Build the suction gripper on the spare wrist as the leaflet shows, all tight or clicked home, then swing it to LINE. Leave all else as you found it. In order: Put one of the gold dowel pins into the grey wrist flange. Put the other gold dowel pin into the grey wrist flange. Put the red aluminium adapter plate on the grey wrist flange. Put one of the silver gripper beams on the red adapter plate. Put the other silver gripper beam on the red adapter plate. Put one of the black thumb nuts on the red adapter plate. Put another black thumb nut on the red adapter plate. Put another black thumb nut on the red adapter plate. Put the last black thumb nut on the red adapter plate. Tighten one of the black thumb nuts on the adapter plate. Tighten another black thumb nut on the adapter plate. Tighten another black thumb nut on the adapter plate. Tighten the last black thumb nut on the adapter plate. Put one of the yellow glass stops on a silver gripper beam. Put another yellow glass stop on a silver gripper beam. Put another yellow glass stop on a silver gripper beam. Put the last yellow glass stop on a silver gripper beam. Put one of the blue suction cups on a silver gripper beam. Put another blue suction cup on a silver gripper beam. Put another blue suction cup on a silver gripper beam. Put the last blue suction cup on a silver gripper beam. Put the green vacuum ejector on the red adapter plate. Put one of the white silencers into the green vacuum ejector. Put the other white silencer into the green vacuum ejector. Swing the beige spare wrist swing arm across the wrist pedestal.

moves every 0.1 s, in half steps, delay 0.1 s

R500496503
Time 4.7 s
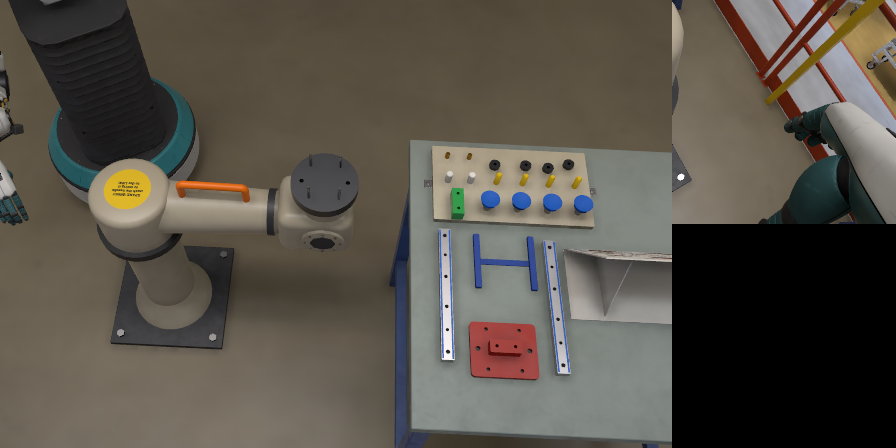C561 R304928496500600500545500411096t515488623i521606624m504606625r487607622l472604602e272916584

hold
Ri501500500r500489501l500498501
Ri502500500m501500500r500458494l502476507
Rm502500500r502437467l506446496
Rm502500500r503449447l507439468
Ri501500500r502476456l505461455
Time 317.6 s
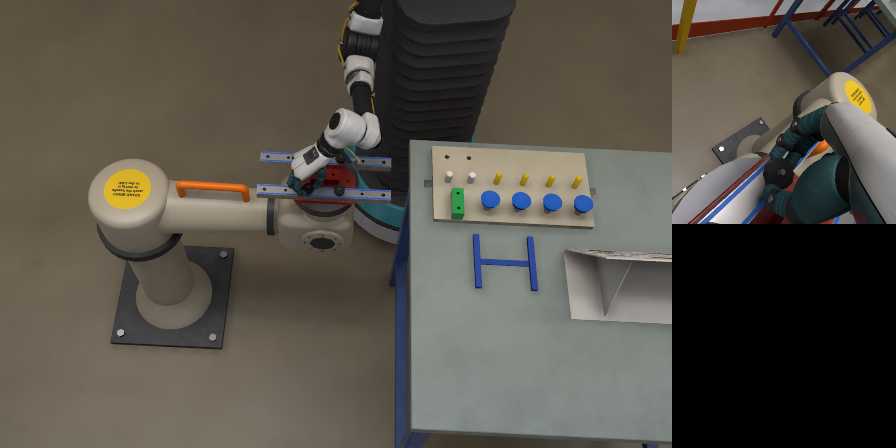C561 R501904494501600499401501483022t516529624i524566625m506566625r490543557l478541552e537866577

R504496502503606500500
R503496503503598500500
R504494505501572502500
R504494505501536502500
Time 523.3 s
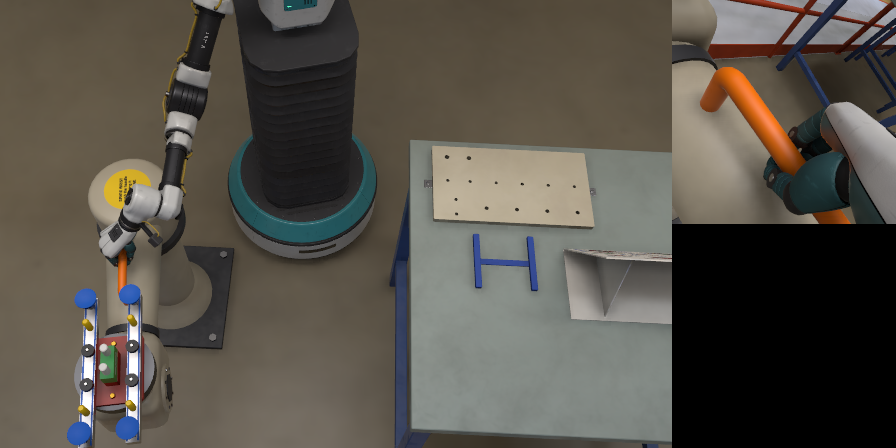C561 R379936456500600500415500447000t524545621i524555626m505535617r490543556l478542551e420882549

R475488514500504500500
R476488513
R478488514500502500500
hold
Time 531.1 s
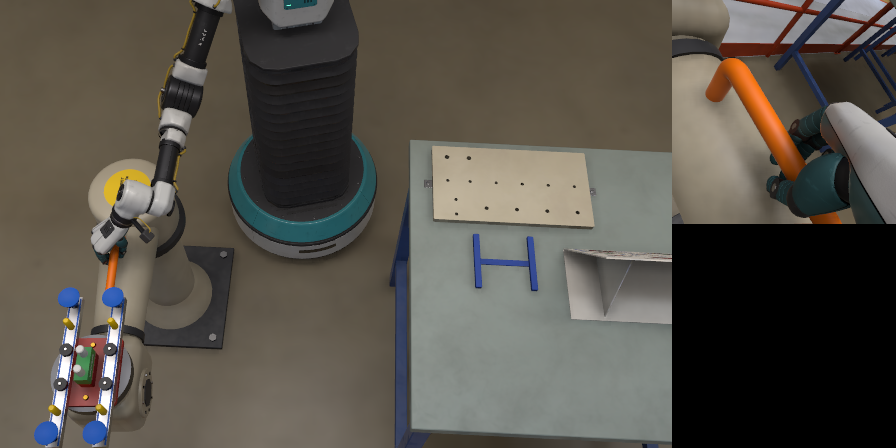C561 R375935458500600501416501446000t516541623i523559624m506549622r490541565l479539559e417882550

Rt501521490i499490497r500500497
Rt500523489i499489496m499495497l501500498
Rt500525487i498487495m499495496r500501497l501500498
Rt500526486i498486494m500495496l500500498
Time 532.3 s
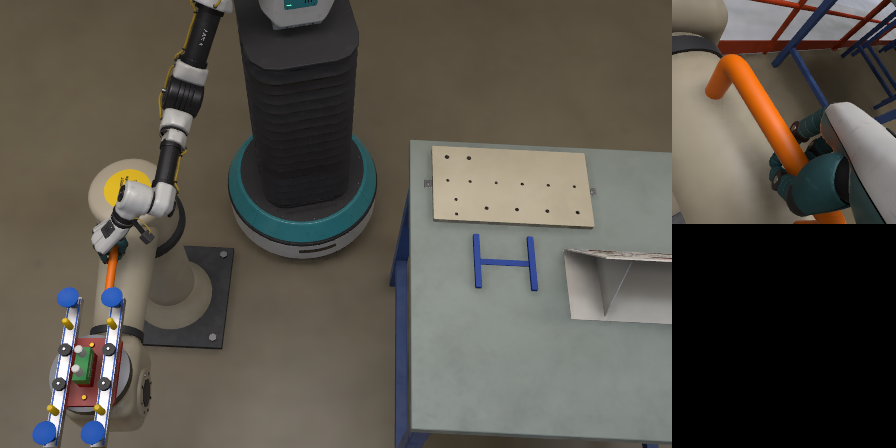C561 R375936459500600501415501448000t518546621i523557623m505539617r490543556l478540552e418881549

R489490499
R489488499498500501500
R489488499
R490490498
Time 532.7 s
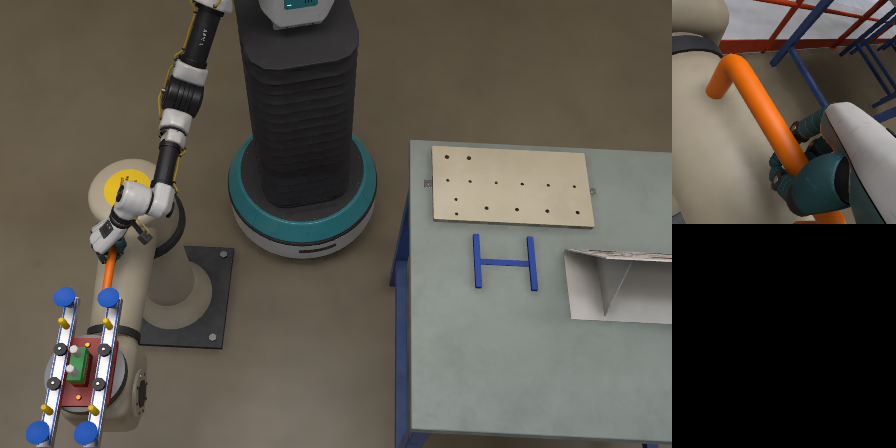C561 R373935459500600500414500450000t518546621i523557623m505539617r490543556l478541551e418881549

R492490499500498500500t497522488
R494488500
R496488498500498500500
R494488500500498500500t496521489i498485494
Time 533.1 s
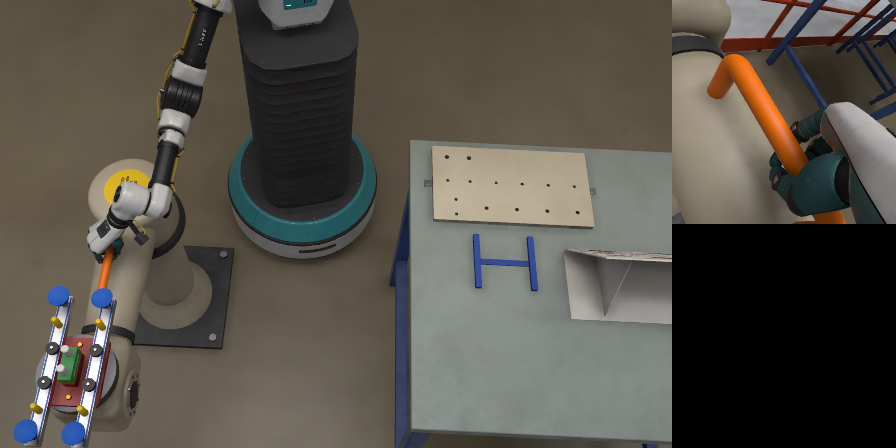C561 R372935459500600500413500451000t518546620i523558623m505539617r490543556l478541551e417880549

R492490499
R492490499500498500500
R492488499
hold
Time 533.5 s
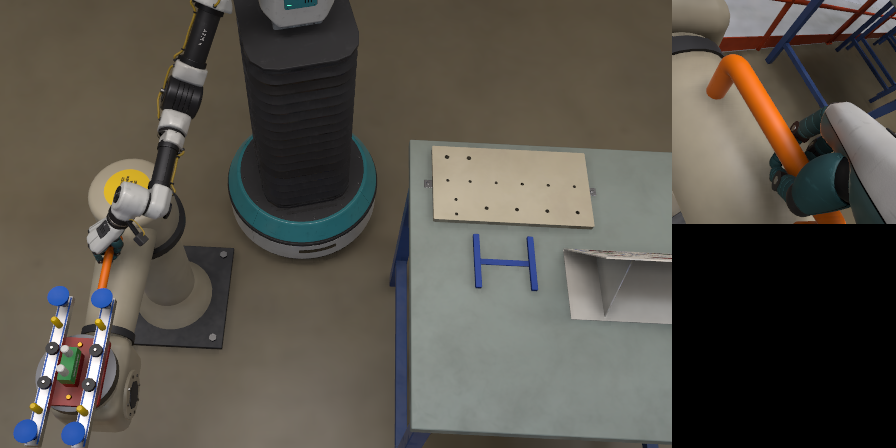C561 R372936459501600501412501452000t518546620i523557623m505539617r490543556l478541551e418880548

hold
R497488500498494501500t497511495i499493498
R503486500498492501500t500501500i500501500
R504468499t500498500i500502500m499502500
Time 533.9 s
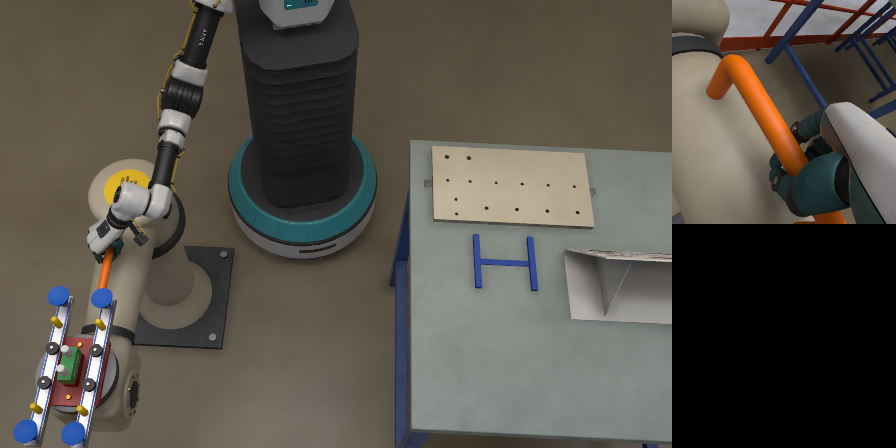C561 R372935459500600500413500451000t518545621i522558623m505539617r490543556l478541551e417880549

R503448500t499496500i500503500m499505501
R502430499t498488501i501510501m495519505r500499502l500499501
R504422502498496501500t496472502i501524501m497534504r500498506l501498505
R513416515498490501500t495471500i501526499m503529500r500499504
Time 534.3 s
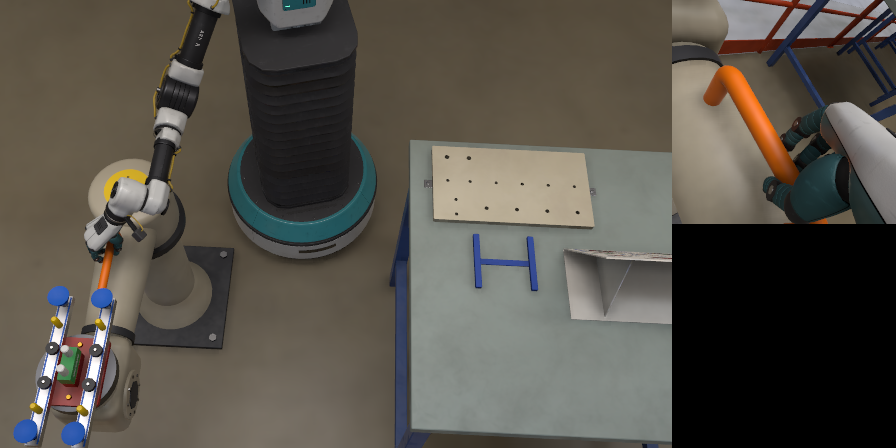C561 R371926458500600500414500449025t518527624i523574625m500561623r490542558l478540552e414880550

R526430539502484499500m506527500r500497504
R536444556502476499500t499494500i500501500m504509501r500498504l500500502
R545448567502470499500t500503501i500491501m502501501r500499505l500500502
R552450577502466499500
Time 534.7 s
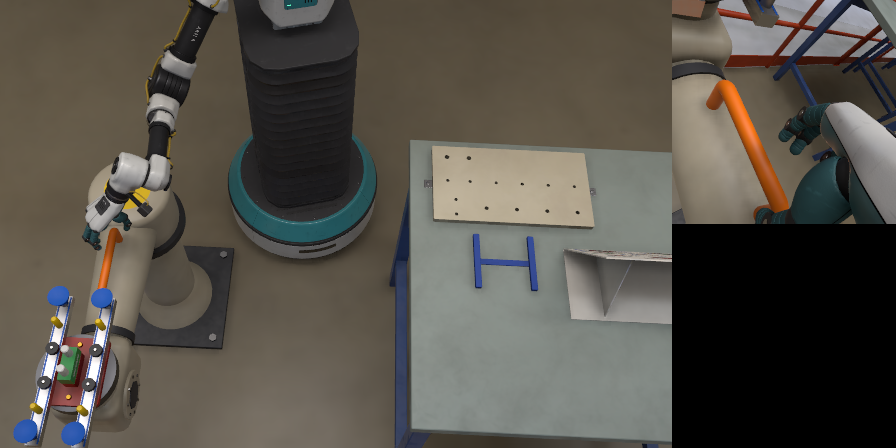C561 R378913467499600499422499437060t515510624i524586625m505583625r490540564l478539557e404883563

R557444583502464499500l500500502
R558442585502462499500m501499500
R547456565503470497500l500500502
R533476540503482497500
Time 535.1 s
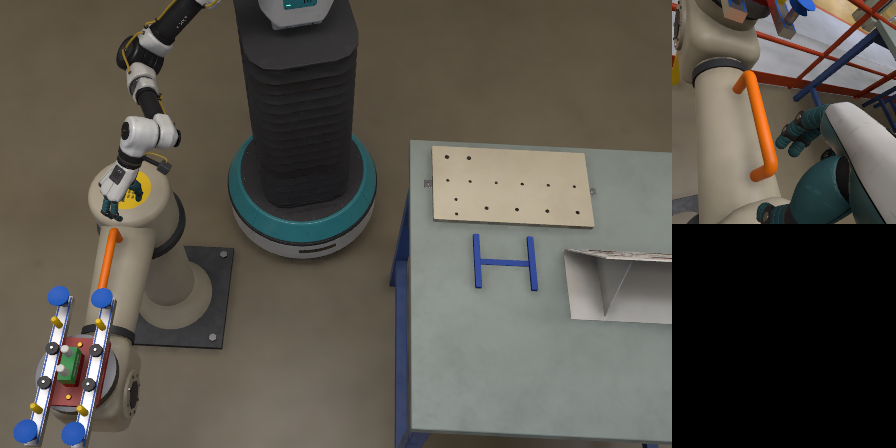C561 R388903482499600499439498420054t515512624i524581625m506582625r490540566l478539559e383871580

R516492518
R507498505
R502498499502500499500
hold
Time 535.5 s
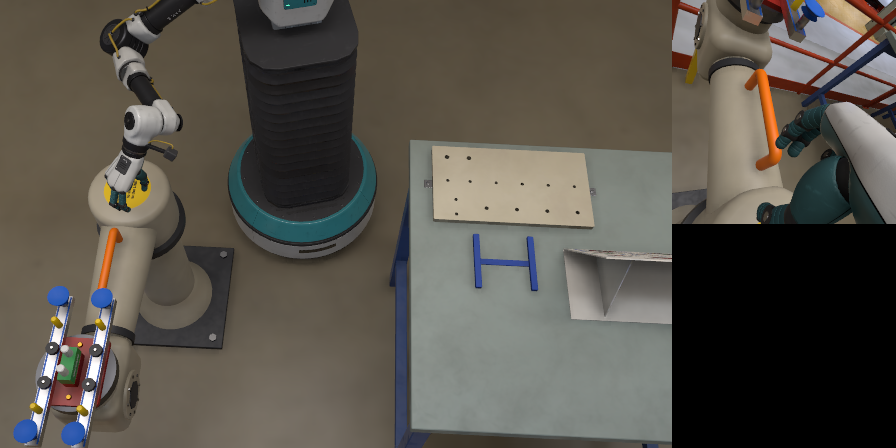C561 R390902484500600500442500419054t515512624i524581625m506581625r490540566l478539560e379867582

hold
hold
hold
hold
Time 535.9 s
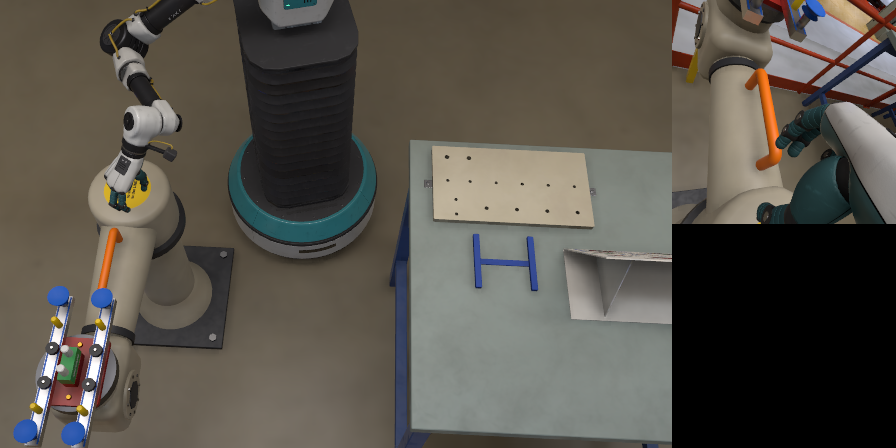C561 R390902484500600500442500419054t515512624i524581625m506581625r490540566l478539560e379867581

hold
hold
hold
hold
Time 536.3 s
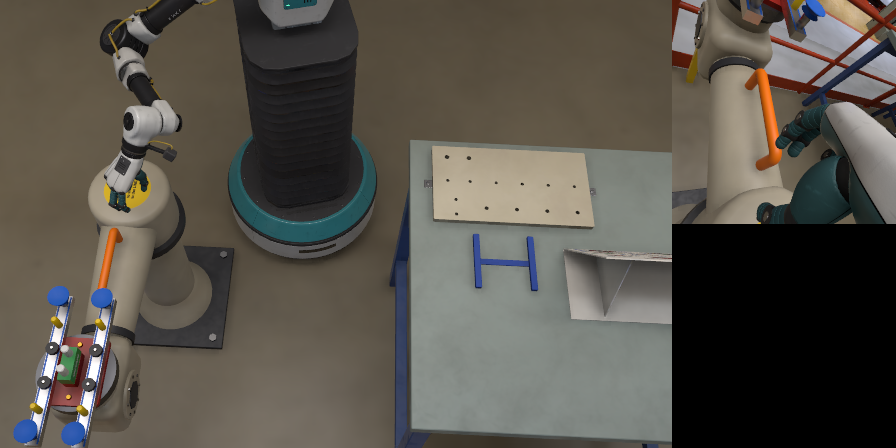C561 R390902484500600500442500419054t515512624i524581625m506581625r490540566l478539560e379867581

done
